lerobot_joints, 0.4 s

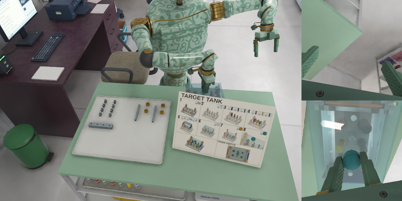R joints 100 12 -92 88 126 -107 22, 482 -4 133, 0 0 -100, -100 4 0, 29. L joints 131 85 -106 127 119 -102 74, 427 378 232, 38 0 -92, 0 100 0, 110. Torso joints 308. Base. Camera 1312 -477 1056, -67 13 -73, 28 96 -8
{"right_j1.pos": 100.5, "right_j2.pos": 11.9, "right_j3.pos": -91.9, "right_j4.pos": 87.8, "right_j5.pos": 126.5, "right_j6.pos": -107.4, "right_j7.pos": 22.2, "right_grip.pos": 26, "left_j1.pos": 131.2, "left_j2.pos": 85.0, "left_j3.pos": -105.8, "left_j4.pos": 127.3, "left_j5.pos": 119.3, "left_j6.pos": -102.4, "left_j7.pos": 74.4, "left_grip.pos": 100, "t1.pos": 307.6, "forward.pos": 0.0, "left.pos": 0.0, "turn_left.pos": 0.0}

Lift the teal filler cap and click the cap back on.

{"right_j1.pos": 99.0, "right_j2.pos": 11.9, "right_j3.pos": -92.2, "right_j4.pos": 87.9, "right_j5.pos": 124.6, "right_j6.pos": -106.5, "right_j7.pos": 21.8, "right_grip.pos": 0, "left_j1.pos": 131.2, "left_j2.pos": 85.1, "left_j3.pos": -105.8, "left_j4.pos": 127.4, "left_j5.pos": 119.3, "left_j6.pos": -102.5, "left_j7.pos": 74.3, "left_grip.pos": 100, "t1.pos": 307.6, "forward.pos": 0.0, "left.pos": 0.0, "turn_left.pos": 0.0}
